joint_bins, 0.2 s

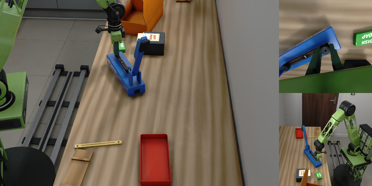R joints -11 23 124 0 33 -169, 651 111 76, 0 0 -100, 1 100 0, 25. Torso joints 541. Base. Camera 502 -1469 1088, 13 77 -62, 98 -17 -2

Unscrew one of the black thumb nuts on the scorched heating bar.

128 128 128 128 128 128 38 128 128 128 128
